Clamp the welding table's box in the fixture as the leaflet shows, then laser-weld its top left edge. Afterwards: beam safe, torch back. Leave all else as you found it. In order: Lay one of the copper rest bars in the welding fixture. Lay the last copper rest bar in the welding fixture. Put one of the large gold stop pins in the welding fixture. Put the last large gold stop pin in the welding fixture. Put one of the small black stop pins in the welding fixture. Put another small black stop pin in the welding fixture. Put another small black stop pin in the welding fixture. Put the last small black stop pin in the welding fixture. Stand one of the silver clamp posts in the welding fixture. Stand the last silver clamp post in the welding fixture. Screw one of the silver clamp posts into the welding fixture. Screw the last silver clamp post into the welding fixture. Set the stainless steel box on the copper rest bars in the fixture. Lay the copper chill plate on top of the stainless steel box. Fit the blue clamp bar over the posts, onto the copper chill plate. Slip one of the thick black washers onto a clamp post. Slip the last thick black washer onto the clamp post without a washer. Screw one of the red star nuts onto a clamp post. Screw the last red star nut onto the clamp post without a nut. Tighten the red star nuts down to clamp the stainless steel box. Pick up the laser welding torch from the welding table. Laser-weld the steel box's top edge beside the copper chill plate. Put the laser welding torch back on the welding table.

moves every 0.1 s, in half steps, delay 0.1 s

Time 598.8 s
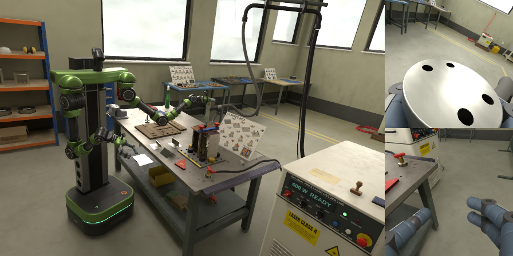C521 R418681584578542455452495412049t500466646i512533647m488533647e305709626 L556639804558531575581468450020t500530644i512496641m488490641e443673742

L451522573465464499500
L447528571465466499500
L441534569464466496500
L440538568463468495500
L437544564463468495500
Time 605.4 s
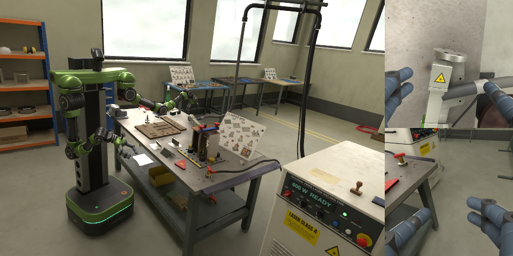C521 R418681584578542455452495412049t500466646i512533647m488533647e305709626 L514677842504597522582484555098t500558645i512443646m488443646e437659767

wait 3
L500500500
L502502501
L502500501
hold
hold
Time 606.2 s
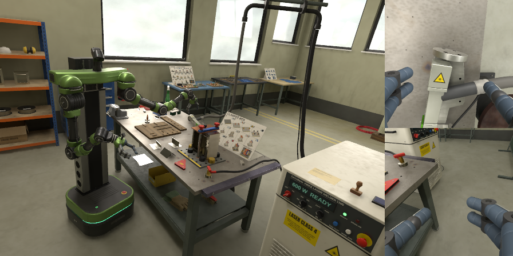C521 R418681584578542455452495412049t500466646i512533647m488533647e305709626 L515677842504597522582484555098t500558645i512443646m488443646e438659767

hold
hold
hold
hold
hold
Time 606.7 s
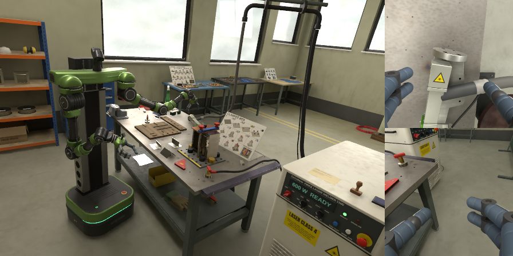C521 R418681584578542455452495412049t500466646i512533647m488533647e305709626 L515677843504597522582484555098t500558645i512443646m488443646e438659767

hold
hold
hold
hold
hold
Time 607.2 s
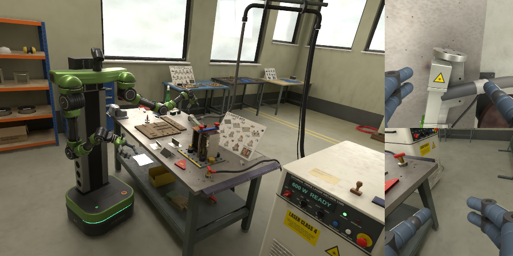C521 R418681584578542455452495412049t500466646i512533647m488533647e305709626 L515677843504597522582484555098t500558645i512443646m488443646e438659767

done
